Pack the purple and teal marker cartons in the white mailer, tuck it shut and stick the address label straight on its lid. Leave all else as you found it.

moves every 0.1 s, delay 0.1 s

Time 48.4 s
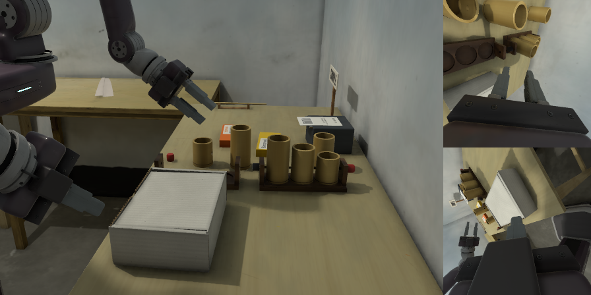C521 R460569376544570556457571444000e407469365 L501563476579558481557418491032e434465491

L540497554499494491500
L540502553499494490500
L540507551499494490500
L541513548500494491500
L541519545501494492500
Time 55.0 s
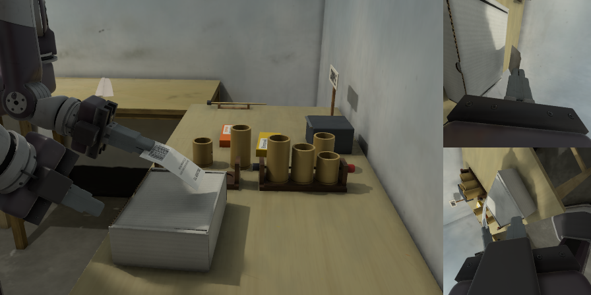C521 R460569376543570556457571444000e407469365 L474563418593534487534406495000e411478444

hold
L500511501
L501522501499499500500
L501523500
L499520500
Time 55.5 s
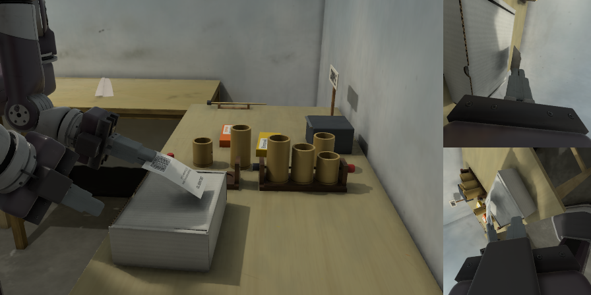C521 R460569376544570556457571444000e407469365 L475571418593534488534406496000e413485441

L496518501500500500500
L495517502
L495517502
L495516502
L496509501
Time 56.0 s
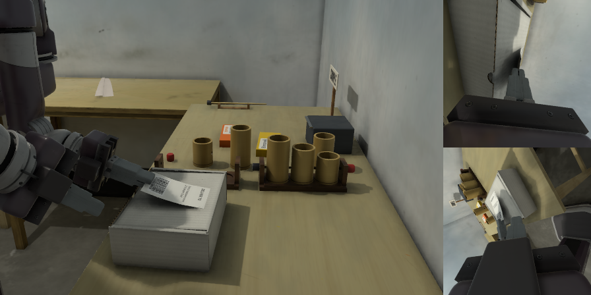C521 R460569376544570556457571444000e408469365 L473581418593534489534406496000e412494437

L498502501500500500514
L499498501
L499495501
L499495501
L497496502
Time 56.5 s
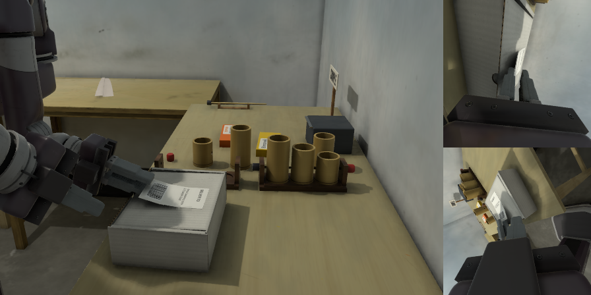C521 R460569376543570556457571444000e407469365 L472581418593534489534406496014e412494437

L488496503
L480494504500500501500
L485488503500500505500
R501500504 L497483501501500509500e498470514
R512505515500496500500e501501501 L515485499502500512500e513469518
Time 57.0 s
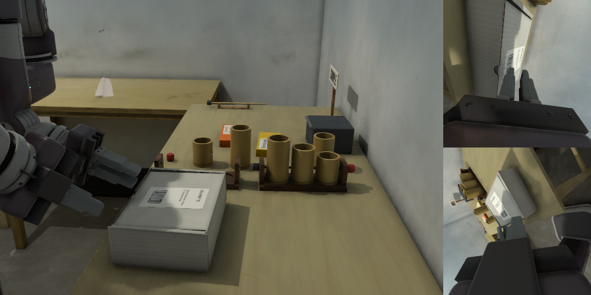C521 R460569376543570556457571444000e408469366 L466576418590541489541409495014e408485440

R524509528500492500500e520515512 L531490498502500514500
R532513535500490500500e526519516 L541497497501500515500
R533514537500490500500e528522518 L544502496501500514500
R530515534500491500500e525522519 L542504496502500512500
R524515529499493499500e521522516 L539504496501500511486
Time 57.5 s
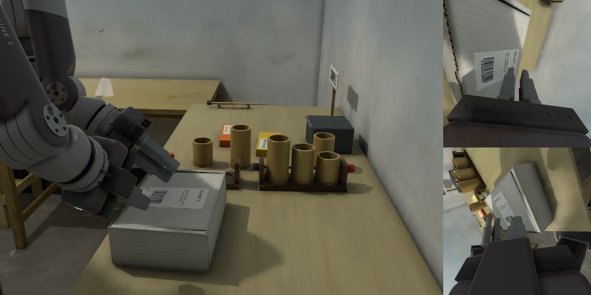C521 R476577393532571563467571438000e421479374 L488575416577563491563423492014e424477447

R513518518500496499500e515521508 L530508497500500509500
R505519507 L520513498500500506500
R501515502500500499500 L510517499
R499509500 L502518500
L499511501500500500500
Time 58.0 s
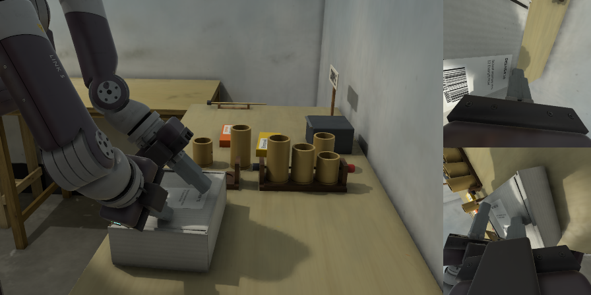C521 R480585398530570564470571436000e426488376 L499583415570571491570429492000e433483446

hold
L499500500
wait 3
R499502501
R499503501
R499504501
hold
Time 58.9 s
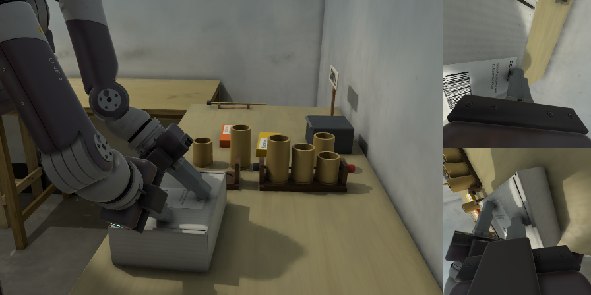C521 R480586398531570564471571436000e426488376 L498584415570570491570429492000e433484446

R499505500
hold
R499504500499500501500
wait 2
R499505501
L500500501
L500501501
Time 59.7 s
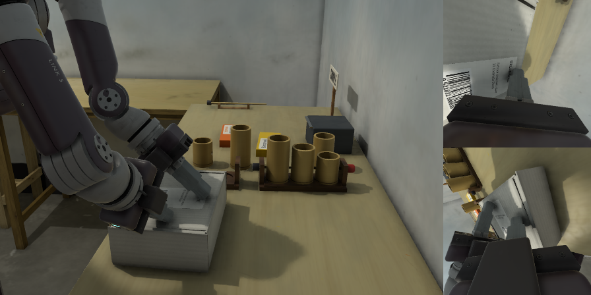C521 R480586398531570565471572437000e426489376 L498584415570570491570429492000e433484446

hold
L497502501
L491502502
L484502502
L479502503
L477502504
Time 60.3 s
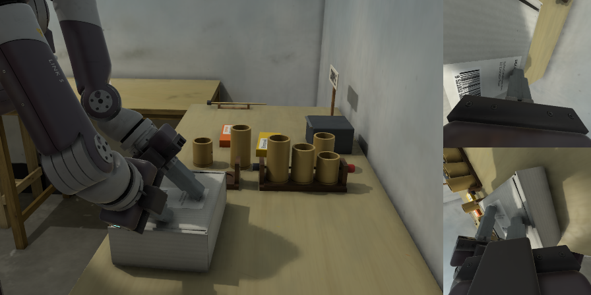C521 R480586398530570565471571437000e426489376 L493584415571570491570429492000e430483446

L476502504
L475502504
L475502504
L476502504
L477502504
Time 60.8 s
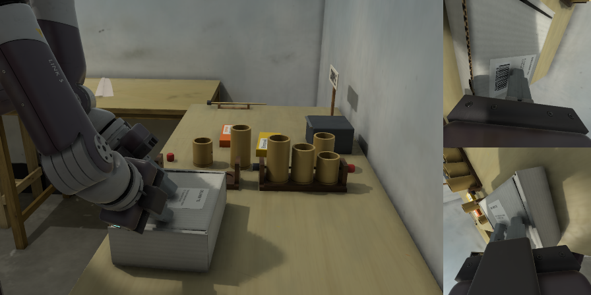C521 R480586398530570565471571437000e426489376 L480585417571570491569428492000e424481444

L479502504
L483502503
L488502502
hold
L497501501
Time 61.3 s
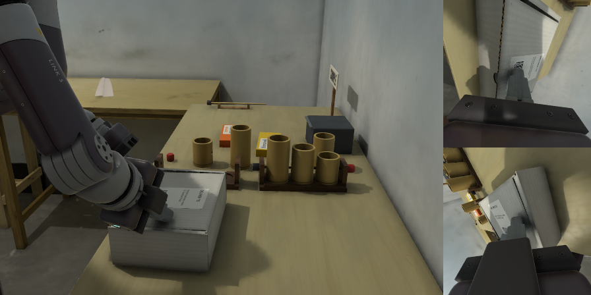C521 R480586398530570565471571437000e426489376 L473585418571570491569428492000e420480443

hold
hold
R499493501 L498487502
R498480500 L497473505
R494471495498500501500 L494468513500500502500
R488470490496500502540 L491469524501500504540
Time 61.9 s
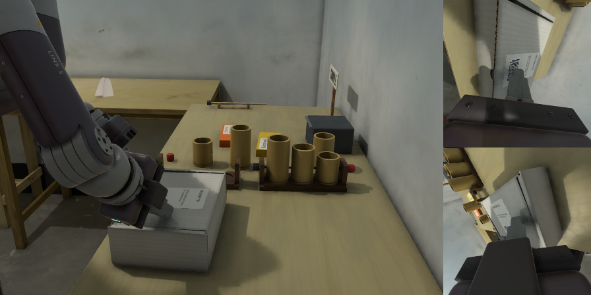C521 R480581397530571564470571436000e424482376 L473578419570571491570430492000e417471448

R483471484495500502540 L489472533501500506540
R481474480494500503540 L488476537501499507540
R480475478494500504531 L487478538501499506533
R479476478494499503500 L487479537501500506500
R481479481494499503500 L488481534501500506500
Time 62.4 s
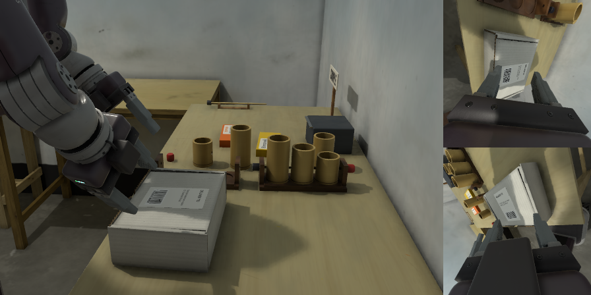C521 R471566387527578556467562429070e414466375 L466564437562578491578438491070e413453466

R485483485495500503500 L490485528501499505500
R491491491 L495491516
hold
L500500501
L499500501501500500500
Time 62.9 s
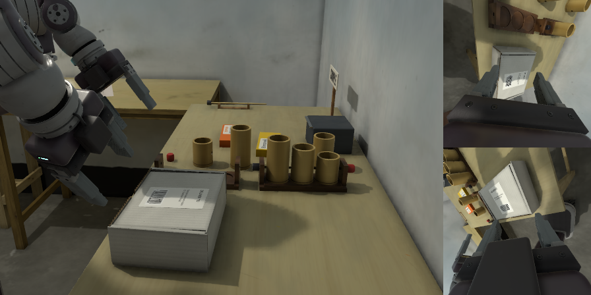C521 R465560381525582552465558426070e411462375 L463559446557582492581442491070e410448472

hold
hold
hold
R499499501
hold
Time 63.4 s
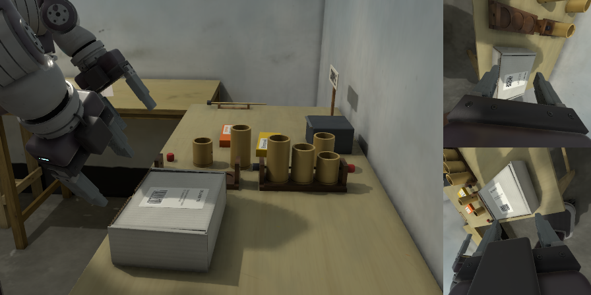C521 R465560381525582552465558426070e411462375 L463559447557582493581442490070e410448472

hold
hold
hold
hold
hold
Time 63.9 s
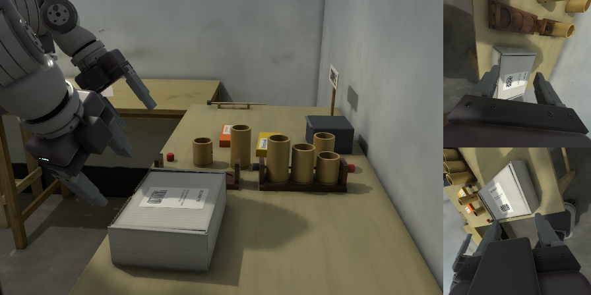C521 R465560381525582552465558426070e411462375 L463559447557582493581442490070e410448472

hold
hold
hold
hold
hold
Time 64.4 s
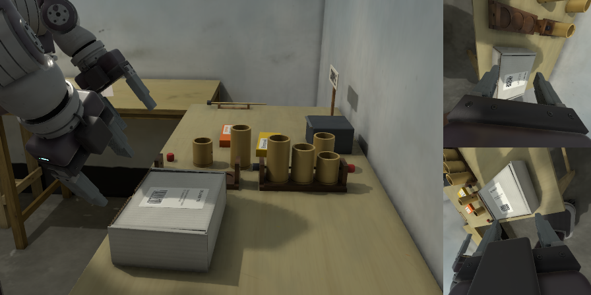C521 R465560381525582552465558426070e411462375 L463559447557582493581442490070e410448472

done
